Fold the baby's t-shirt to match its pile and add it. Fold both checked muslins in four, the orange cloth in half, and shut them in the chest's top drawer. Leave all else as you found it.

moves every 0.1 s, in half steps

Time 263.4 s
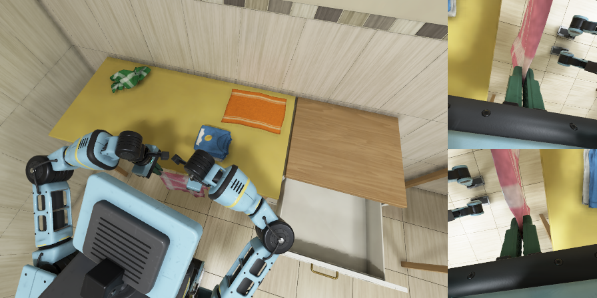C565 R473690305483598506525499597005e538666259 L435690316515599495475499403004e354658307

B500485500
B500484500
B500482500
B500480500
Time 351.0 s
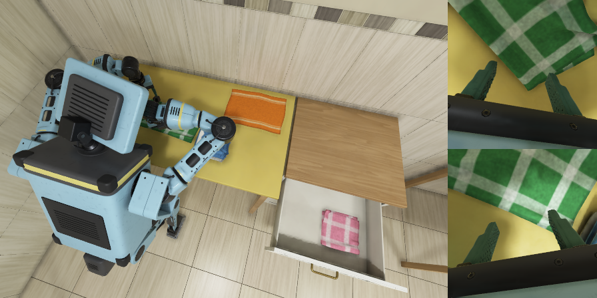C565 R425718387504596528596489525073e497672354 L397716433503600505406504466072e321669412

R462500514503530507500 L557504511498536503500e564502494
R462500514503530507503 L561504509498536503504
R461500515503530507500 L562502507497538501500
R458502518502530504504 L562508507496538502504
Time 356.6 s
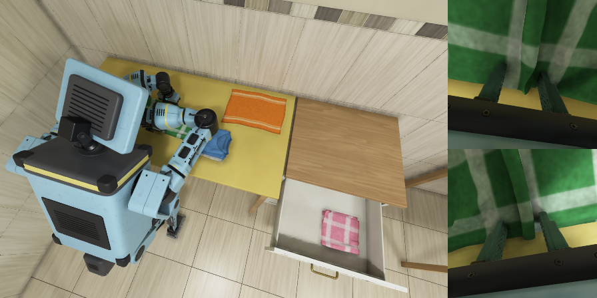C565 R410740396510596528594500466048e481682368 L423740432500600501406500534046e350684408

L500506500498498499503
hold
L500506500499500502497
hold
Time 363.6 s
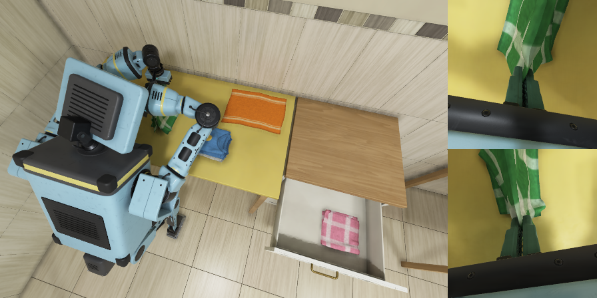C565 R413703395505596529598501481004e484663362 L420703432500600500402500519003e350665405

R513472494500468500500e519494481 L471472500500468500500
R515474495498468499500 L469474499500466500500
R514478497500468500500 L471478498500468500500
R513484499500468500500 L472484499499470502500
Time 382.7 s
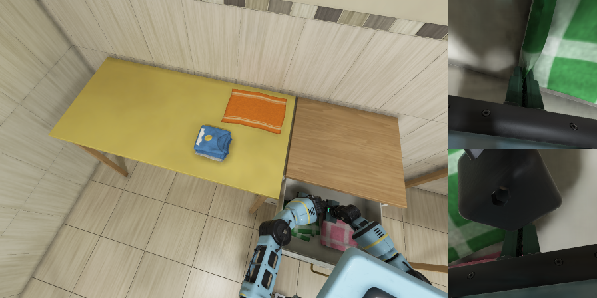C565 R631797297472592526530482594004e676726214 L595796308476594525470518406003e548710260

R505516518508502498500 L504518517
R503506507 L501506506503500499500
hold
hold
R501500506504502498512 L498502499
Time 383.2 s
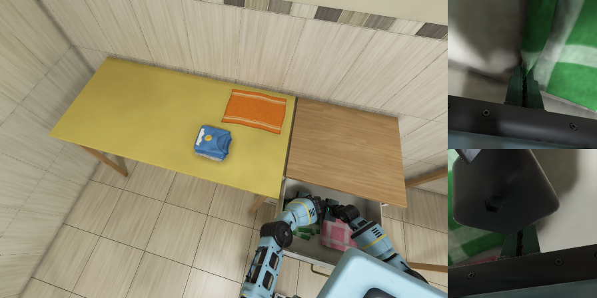C565 R632798299473592529530480593004e675727214 L595797310476593528470520407003e550712259

R503498509508502495526 L498500499
R504496512510502492500
R504498512510502492500
R500498507
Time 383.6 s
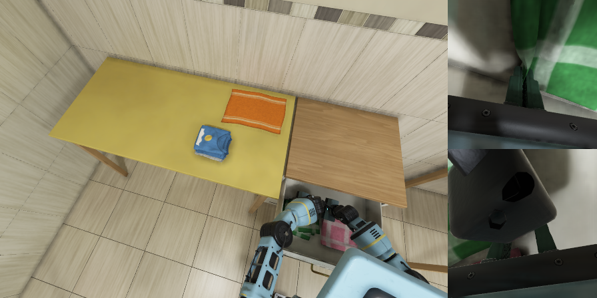C565 R633798301478591535531472591030e675727214 L595797310476593528470520407003e550711259

R502496501
R515478491
R529458481e544474483
R529456474498500499500 L500500500
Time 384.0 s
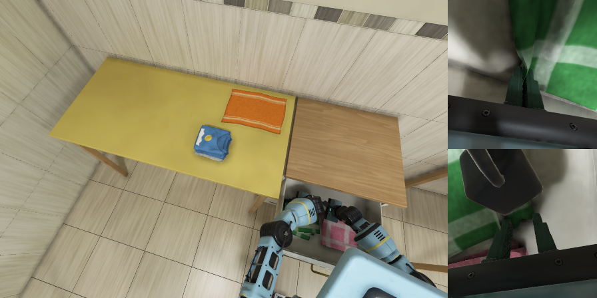C565 R636793299478591536531471591030e680724212 L595797310476593528470520407003e550711259

R520462465491500499500
R509468453484500499500
R501470443481498500500
R495480435477498499500
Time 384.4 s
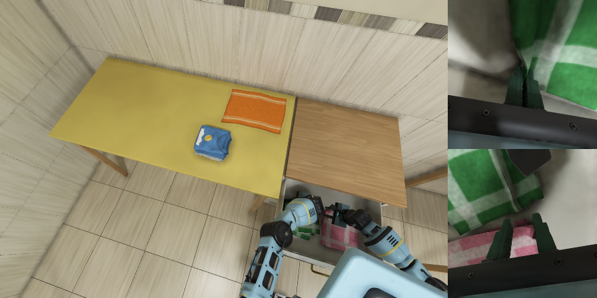C565 R639785289479594527530480593030e688720209 L595797310476593528470520407003e550711259

R491488432475498498500
R484496433473498497500
R481502438472496496500
R477508440470496495500
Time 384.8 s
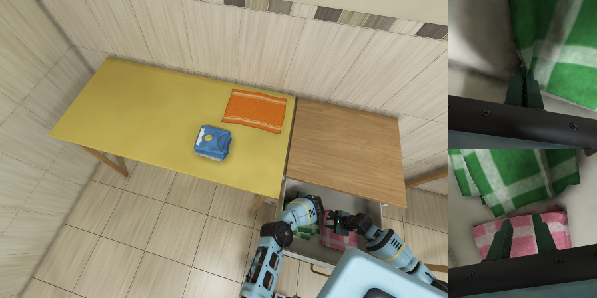C565 R636784275481598508528498596030e689718208 L595797310476593528470520407003e550711259

R477510444470498495500
R485508464481498497500
hold
R498502499498500499500
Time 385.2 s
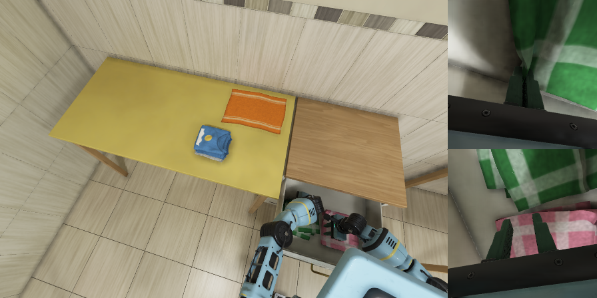C565 R633785267483598494526510596030e687719209 L595797310476593528470520407003e550711259

R500500500
hold
hold
hold
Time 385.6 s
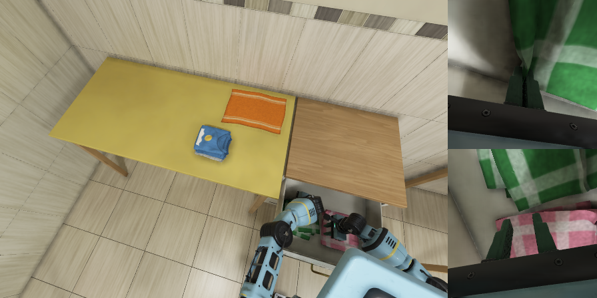C565 R633785267484598494527511596030e687719210 L595797310476593528470520407003e550711259

R494516501505498496500
R487532501509494494500
R486538500510492492500
R491534503510494492500
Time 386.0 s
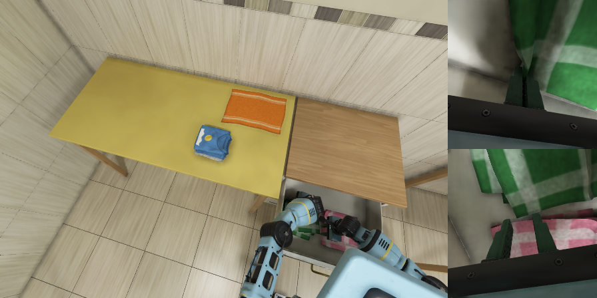C565 R630792267489599499523503597030e685721210 L595797310476593528470520407003e550711259

R493536503509494494500
R496538502505496496500
R497538501504498498500
R499534502
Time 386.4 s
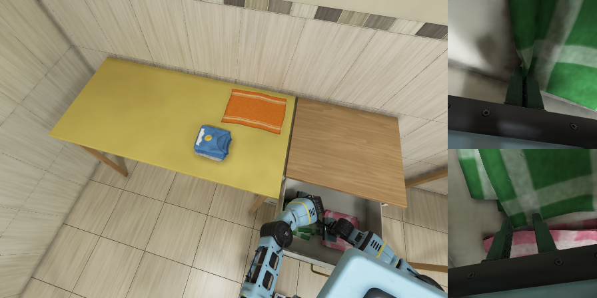C565 R630800267492600503521499598030e683724210 L595797310476593528470520407003e550711259

R500522500500500500500
hold
hold
hold
R500504500
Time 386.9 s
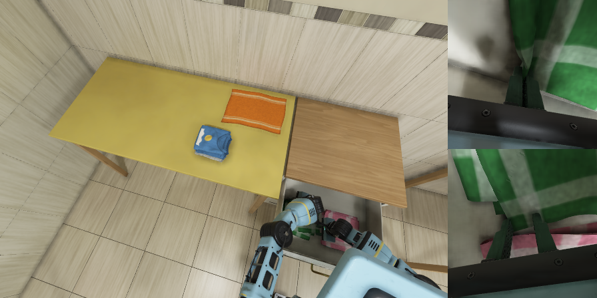C565 R630802267491600502521499598030e682726210 L595797310476593528470520407003e550711259

R503508499
hold
hold
R501506498500500500494
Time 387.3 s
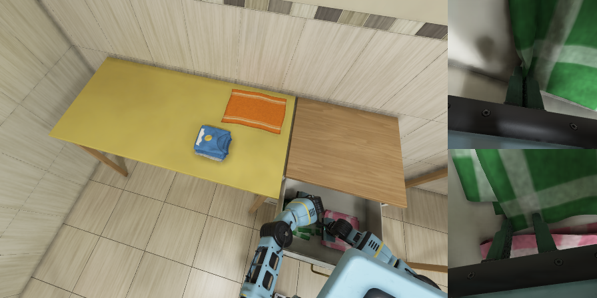C565 R630802267491600503521499598030e682726210 L595797310476593528470520407003e550711259

R500506496500500500490
hold
R500506496498500499492
R499506494
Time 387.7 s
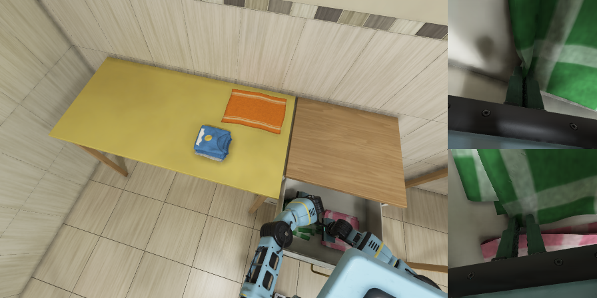C565 R630802267492600503521499598012e682726210 L595797310476593528470520407003e550711259

R499506494500500500494
R499506494500500500494
R500508493
R500508496498500499495
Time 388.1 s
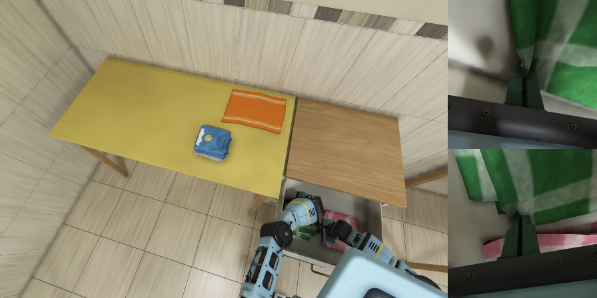C565 R629802266492600503521499598002e683726209 L595797310476593528470520407003e550711259

R500506496
hold
hold
R500492500500500504500
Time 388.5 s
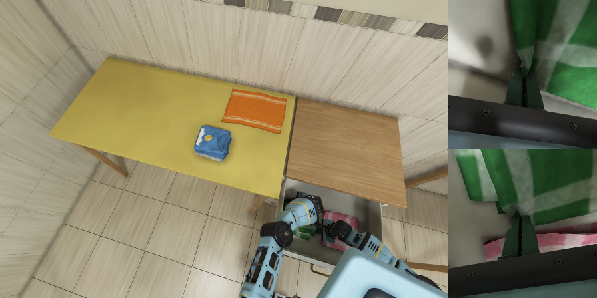C565 R629802266492600503521499598002e683726209 L595797310476593528470520407003e550711259

R499478502500500507500
R497470505502500508500
R495470504502500508500
R495470504503500509500
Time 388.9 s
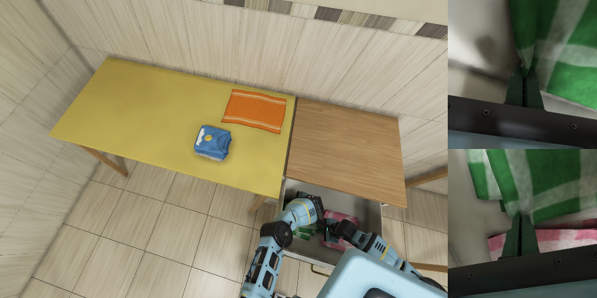C565 R628796267485599504521499598002e685724208 L595797310476593528470520407003e550711259

R493472503503500509500
R486476503502502511500e511490498
R477476506503504514500
R472478506502504516500
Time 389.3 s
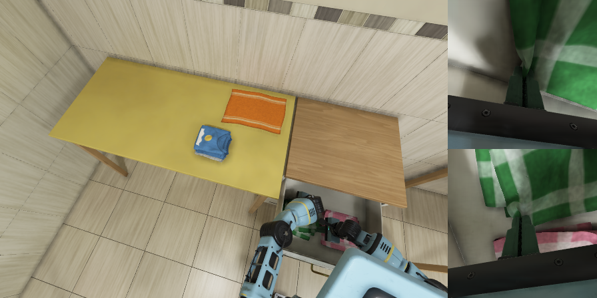C565 R625790268476597507523499597002e688722207 L595797310476593528470520407003e549711259

R471482505502504516500
R473496501501504510500
R474510495498504506500
R479520491496504502500
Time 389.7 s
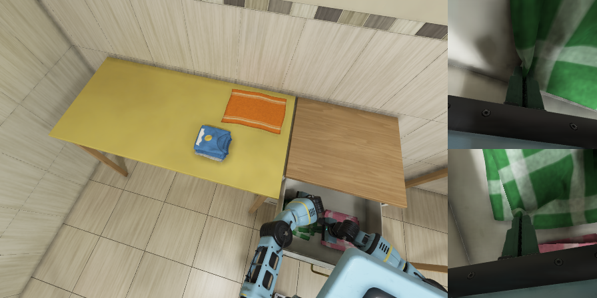C565 R619790268470595507526501597002e687724207 L595797310476593528470520407003e549711259

R488526490496504500500
R496526488494504494500
R503528488493504488500
R510530488492504487500
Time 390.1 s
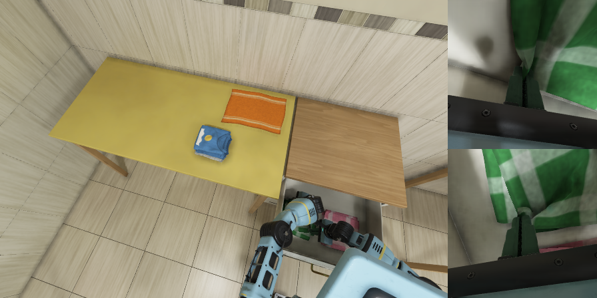C565 R619796265475597504529504596002e684726208 L595797310476593528470520407003e550711259

R513528487492504487500
R510516492494502491500
hold
R500500500
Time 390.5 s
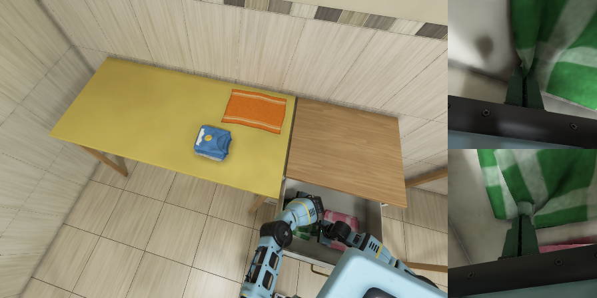C565 R620799264480598500531506595002e682727209 L595797310476593528470520407003e550711259

hold
hold
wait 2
R498500496500500500514 L501500506506500499513e499490502
R495500490500500500530 L502500511512502496529
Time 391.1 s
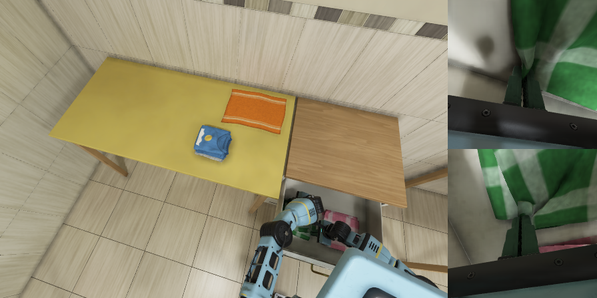C565 R620799263480598500530506595008e682727209 L595797310476593529470522407012e550711259

R495500485 L504496512515502495500
R495498485500500500508 L503492514512502496517
L506492513511502498500
L504494512508502498500
